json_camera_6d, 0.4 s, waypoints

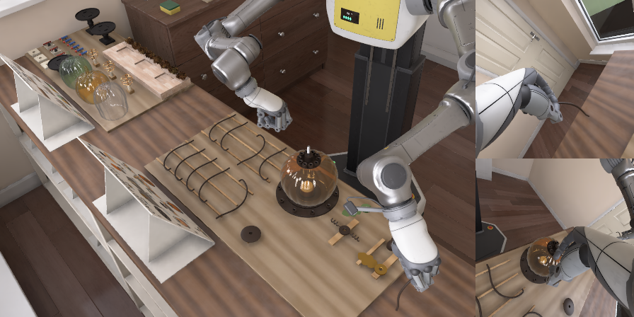R 104 -87 1362, 10 72 69, 93 18 -33, 6, tips 17 35 122, 19 67 123, 7 47 80, -11 43 72. L 360 247 956, 29 71 64, -25 -59 77, 0, tips 18 -43 122, 19 -59 124, 7 -47 74, -11 -38 68. Base. Camera 1903, -10 -72 -69
{"right": {"position": [0.104, -0.087, 1.362], "rotation": [0.358, -0.673, 0.647, 0.928, 0.179, -0.327], "gripper": 0.006, "thumb": [0.017, 0.035, 0.122], "index": [0.019, 0.067, 0.123], "middle": [0.007, 0.047, 0.080], "ring": [-0.011, 0.043, 0.072]}, "left": {"position": [0.360, 0.247, 0.956], "rotation": [-0.923, 0.384, -0.006, -0.250, -0.590, 0.768], "gripper": 0.000, "thumb": [0.018, -0.043, 0.122], "index": [0.019, -0.059, 0.124], "middle": [0.007, -0.047, 0.074], "ring": [-0.011, -0.038, 0.068]}, "base": [0.000, 0.000, 0.000]}

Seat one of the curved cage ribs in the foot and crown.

{"right": {"position": [0.177, -0.072, 1.312], "rotation": [0.146, -0.697, 0.702, 0.983, 0.024, -0.180], "gripper": 0.006, "thumb": [0.017, 0.035, 0.122], "index": [0.019, 0.067, 0.123], "middle": [0.007, 0.047, 0.080], "ring": [-0.011, 0.043, 0.072]}, "left": {"position": [0.360, 0.247, 0.955], "rotation": [-0.923, 0.384, -0.006, -0.250, -0.590, 0.768], "gripper": 0.000, "thumb": [0.019, -0.053, 0.118], "index": [0.021, -0.049, 0.119], "middle": [0.007, -0.047, 0.074], "ring": [-0.011, -0.038, 0.067]}, "base": [0.000, 0.000, 0.000]}
